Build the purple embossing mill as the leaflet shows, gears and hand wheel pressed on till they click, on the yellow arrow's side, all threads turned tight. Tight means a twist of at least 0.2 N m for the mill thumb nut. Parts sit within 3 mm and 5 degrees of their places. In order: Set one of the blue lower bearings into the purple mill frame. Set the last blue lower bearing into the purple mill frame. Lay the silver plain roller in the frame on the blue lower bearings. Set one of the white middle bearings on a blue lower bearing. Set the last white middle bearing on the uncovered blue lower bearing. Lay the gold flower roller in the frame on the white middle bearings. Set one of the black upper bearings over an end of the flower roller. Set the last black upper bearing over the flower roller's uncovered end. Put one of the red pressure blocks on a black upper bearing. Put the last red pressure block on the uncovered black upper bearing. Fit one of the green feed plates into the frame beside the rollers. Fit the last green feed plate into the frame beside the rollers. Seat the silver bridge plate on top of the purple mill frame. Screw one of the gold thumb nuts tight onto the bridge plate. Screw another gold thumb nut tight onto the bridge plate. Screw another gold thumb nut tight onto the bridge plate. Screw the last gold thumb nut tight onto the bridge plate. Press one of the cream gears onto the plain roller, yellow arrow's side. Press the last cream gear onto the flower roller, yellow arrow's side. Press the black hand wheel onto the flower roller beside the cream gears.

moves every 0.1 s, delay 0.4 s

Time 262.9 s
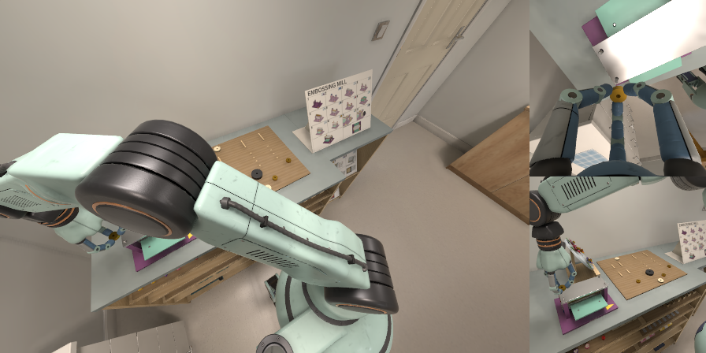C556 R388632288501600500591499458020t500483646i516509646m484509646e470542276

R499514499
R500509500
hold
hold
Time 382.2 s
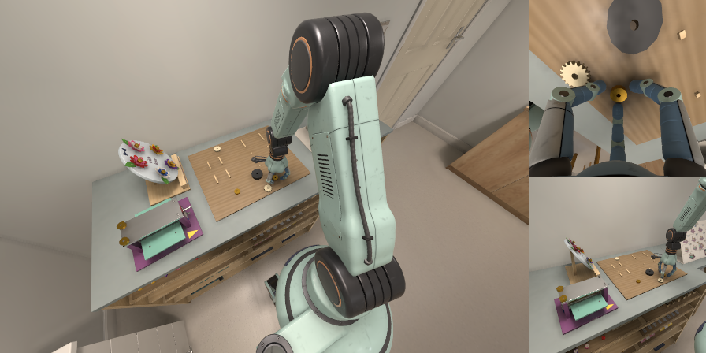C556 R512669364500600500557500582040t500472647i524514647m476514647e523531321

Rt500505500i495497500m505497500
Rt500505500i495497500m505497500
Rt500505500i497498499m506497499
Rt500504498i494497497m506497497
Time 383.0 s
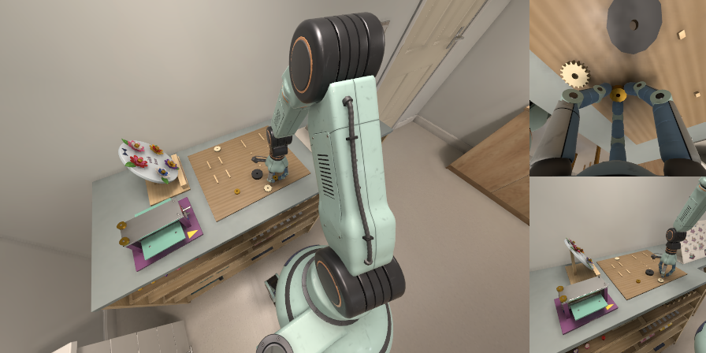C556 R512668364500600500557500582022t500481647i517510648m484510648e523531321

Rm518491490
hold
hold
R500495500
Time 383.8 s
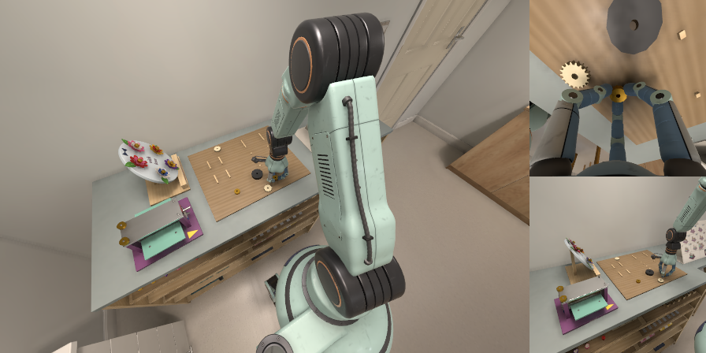C556 R512668364500600500557500582019t500483646i515509647m485508647e523531321

R500485500
R500491500
hold
hold
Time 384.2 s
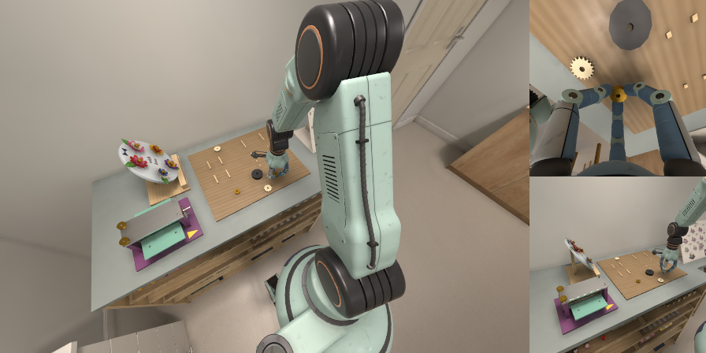C556 R511660364500600500557500582019t500483646i515509647m485508647e524526316

R496497497500493499500
R491493494500486499500
R486490491500479500500m518492490
R482489489500472500500
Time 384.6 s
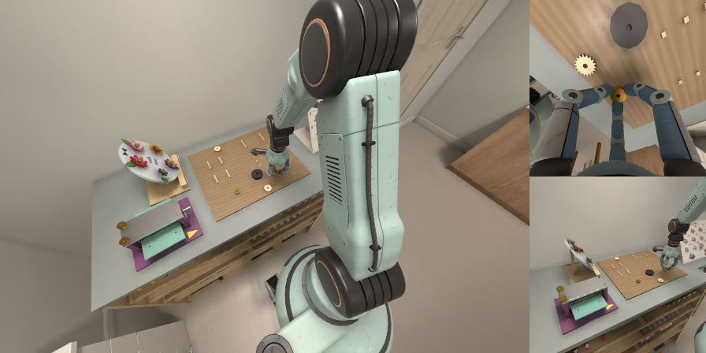C556 R512657364500600500557500582019t500483646i515509647m485508647e525524313

R479489487500468500500
R478488487500467500500
R478488486499467500500
R478488486499466500500
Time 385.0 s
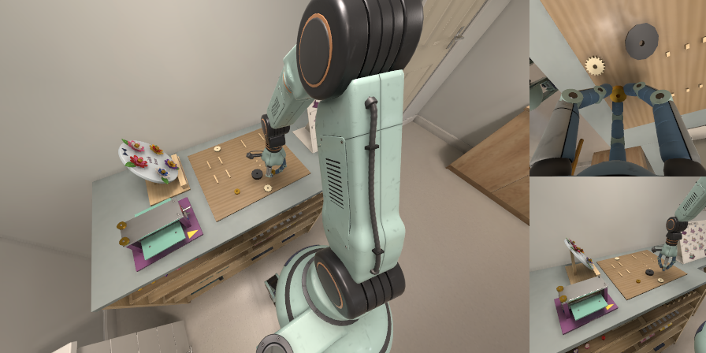C556 R507654361501600500535499594019t500483646i515509647m485509647e524523310

R479489487500467500500
R479489487500467501500
R479490487499467501500
R478491486499467500500
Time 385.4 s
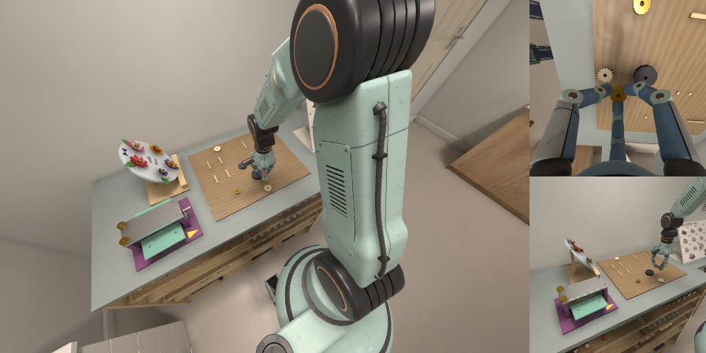C556 R497649355501600501484500599019t500483646i516509647m485509646e521520304

R478493487500467500500
R478494487500466500500
R479495487500467500500
R479497487499468500500
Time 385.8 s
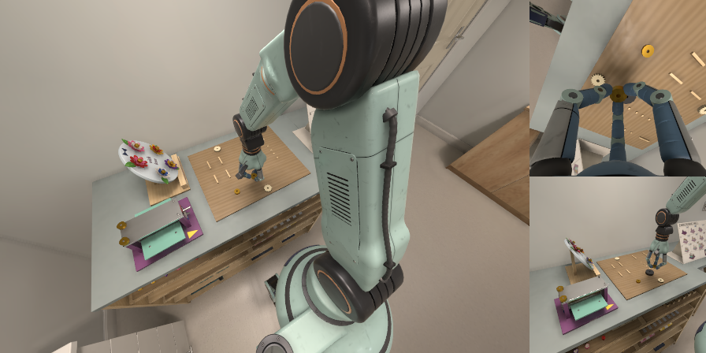C556 R489645350500600501443499582019t500483646i516509647m485509646e519517299

R478498486499467500500
R478498486500467500500
R478498486500466501500
R478498487499466501500
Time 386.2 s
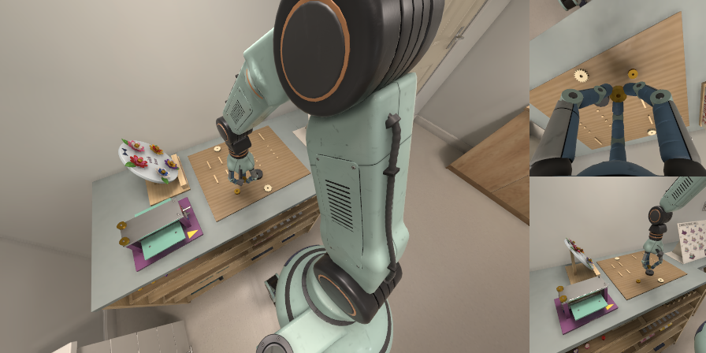C556 R478642343500600501407500537019t500483646i516509647m485509646e517517296

R479498487500467500500
R479499487500467500500
R478498487500467500500
R478498487500467500500
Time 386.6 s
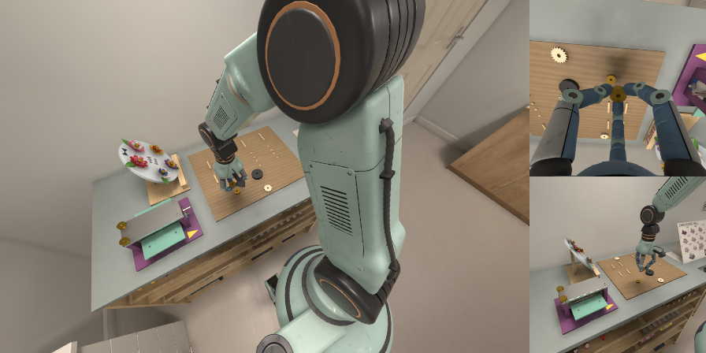C556 R468641337500600500401500487019t500483646i516509647m485509646e513517294

R479498486499467501500
R478497486499466501500
R478496486500466500500
R478496486500467500500
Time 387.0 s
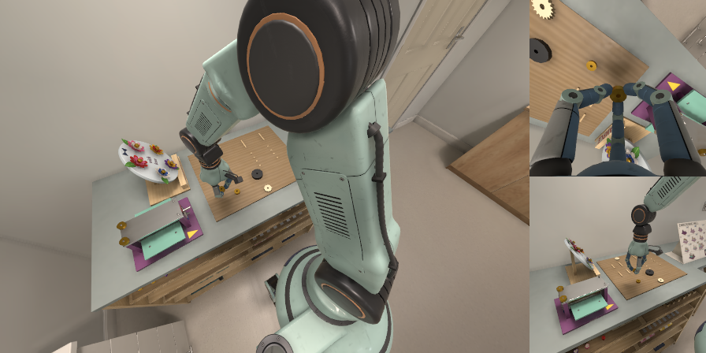C556 R458640331500600500420500440019t500483646i516509647m485509646e509518292

R479496486500467500500
R479495487500467501500
R479494487499467501500
R478494487500467500500
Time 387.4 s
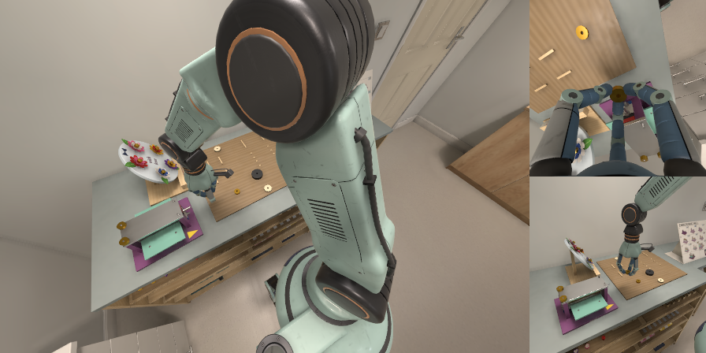C556 R449639325500600499460500408019t500483646i516509647m485509646e505519290

R478494487500467500500
R478494486500466500500
R478494486500466501500t500512494i481490489m518493490
R479495487499468501500
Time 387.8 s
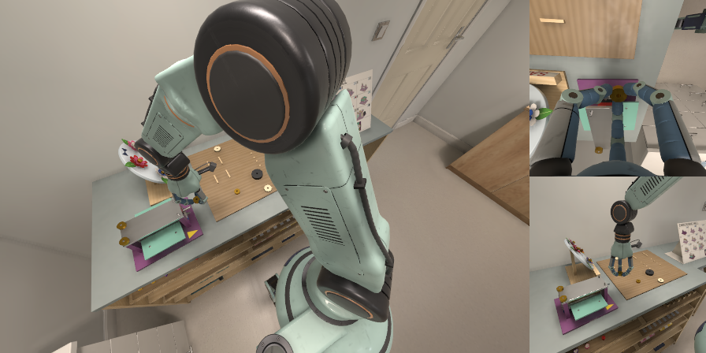C556 R439636319500600499510499401019t500483646i516509647m485508646e501520288

R481498488499471500500
R484503490500475500500
R490511494500485500500
R496515498500494501500
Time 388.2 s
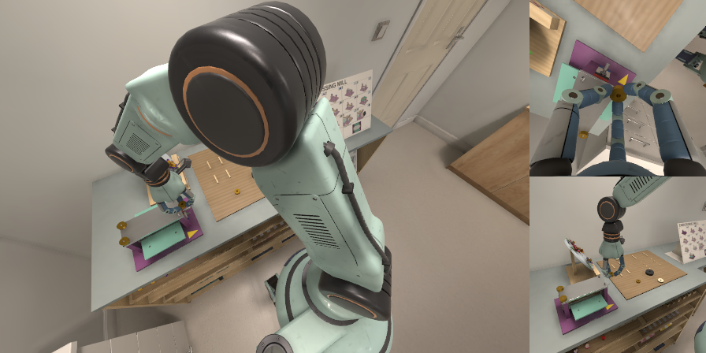C556 R429634314500600499558499419019t500483646i516509647m485508646e497522286

R500510500
R501504500i480491489m518494491
R500500500500500500500
hold
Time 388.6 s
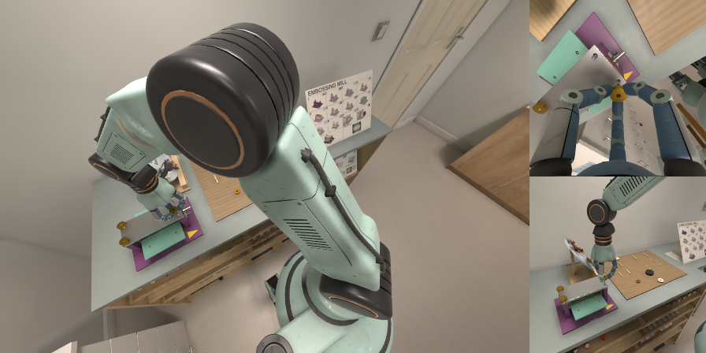C556 R424637310501600499580498440019t500483646i516509647m485508646e492525286

hold
hold
R500503500501500500500
R500505500
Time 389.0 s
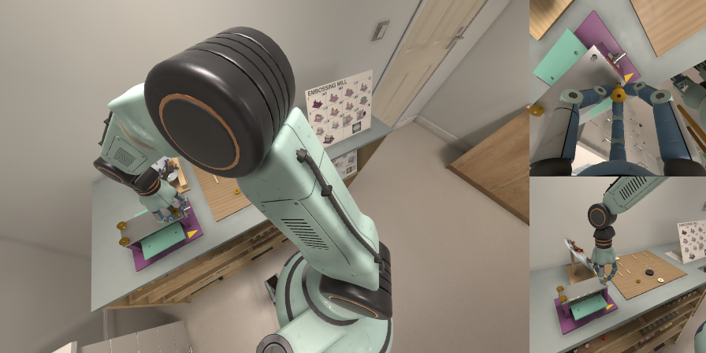C556 R424638310501600499580499441019t500483646i516509647m485509646e491526286

hold
hold
R501500500
hold
R500500500
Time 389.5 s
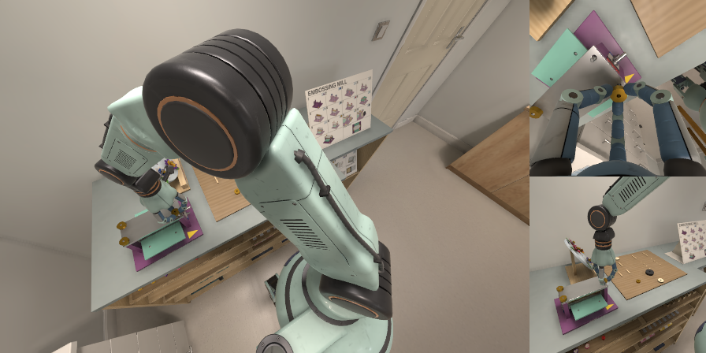C556 R424640310501600500580499441019t500483646i516509647m485509646e490526286

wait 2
R500501500
R500502500501500500500t501511495i480490488m519494490
R500504500
R500504500
hold
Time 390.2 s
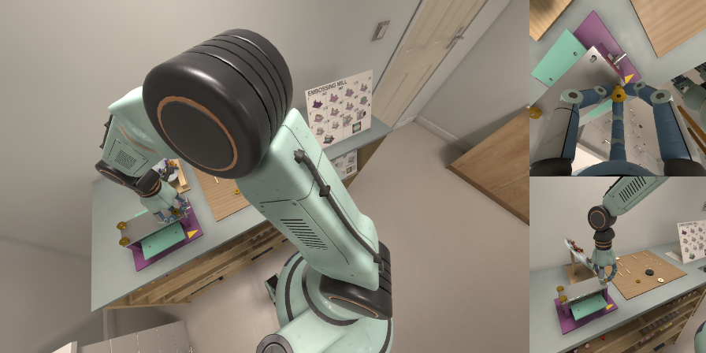C556 R424640310501600500580499441019t500483646i516509647m485509646e490526286

R500501500
hold
hold
hold
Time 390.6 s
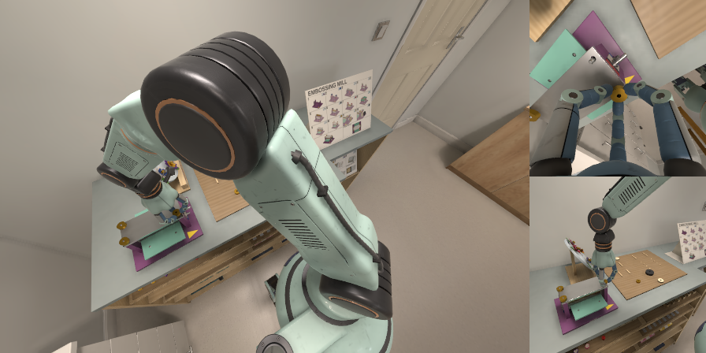C556 R424641310501600501580500441019t500483646i516509647m486509646e490527286

R500501500
R500503500
R500504500
R500504500500504499500
R500502500500523500500
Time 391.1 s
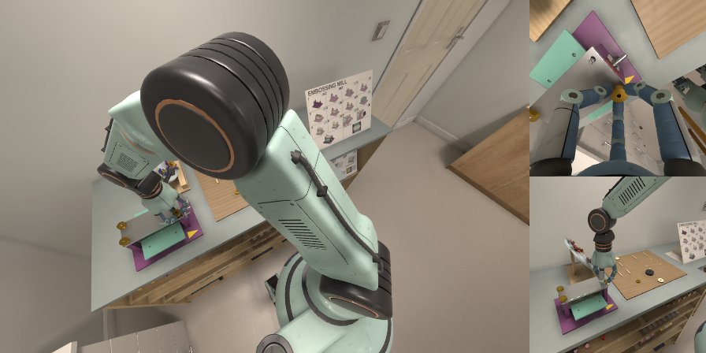C556 R424641310501600501580500441019t500483646i516509647m486509646e489527286

R500500501500543500500
R501500501500551500500
R501500501500552500500t501510495i478491488m518493491
R501500500500553500500
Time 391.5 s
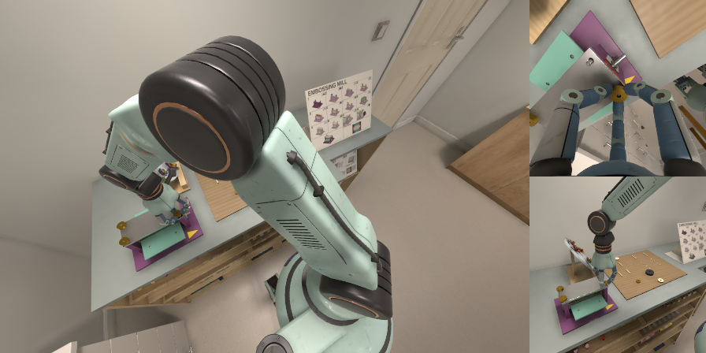C556 R424643310501600501576499435019t500483646i516509647m486510646e488527286

R501500500500555500500
R501500500500554501500
R501500500500553501500
R500500500500553500500
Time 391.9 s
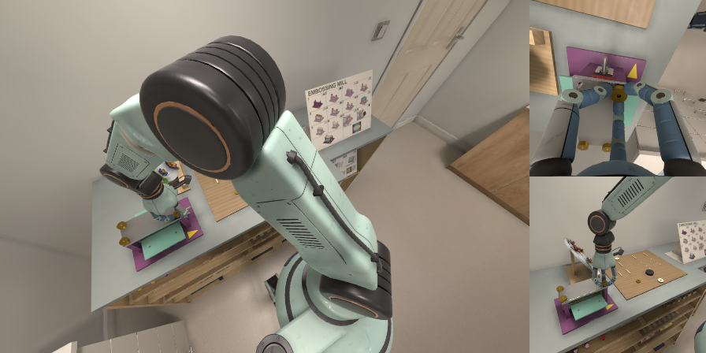C556 R424643310501600500509500400019t500483646i516509647m486510646e489527287

R500500499500553500500
R500500499500553500500
R500500499499553500500
R500500499500554500500
